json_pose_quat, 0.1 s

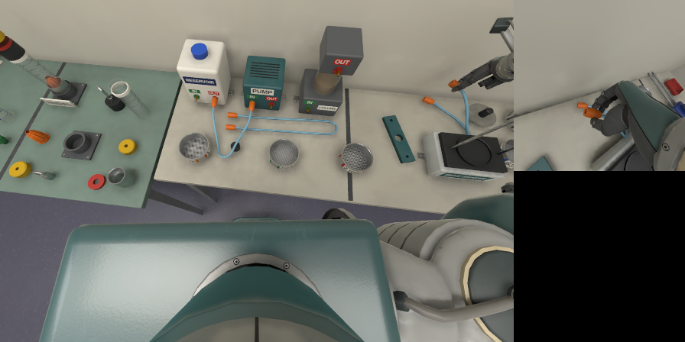R 545 -672 144, 11 14 -98, 56 -83 -6, 14, tips 15 30 124, 24 58 126, 6 59 125, -10 41 57, -22 41 52. Base. Camera 105 -8 640, 31 0 -95, -2 -100 0
{"arm": {"position": [0.545, -0.672, 0.144], "rotation": [0.051, -0.954, -0.288, -0.071], "gripper": 0.014, "thumb": [0.015, 0.030, 0.124], "index": [0.024, 0.058, 0.126], "middle": [0.006, 0.059, 0.125], "ring": [-0.010, 0.041, 0.057], "little": [-0.022, 0.041, 0.052]}, "base": [0.000, 0.000, 0.000]}

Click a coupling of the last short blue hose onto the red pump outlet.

{"arm": {"position": [0.550, -0.674, 0.208], "rotation": [0.075, -0.959, -0.232, -0.141], "gripper": 0.000, "thumb": [0.017, 0.053, 0.116], "index": [0.021, 0.044, 0.121], "middle": [0.006, 0.049, 0.120], "ring": [-0.011, 0.042, 0.056], "little": [-0.022, 0.042, 0.051]}}
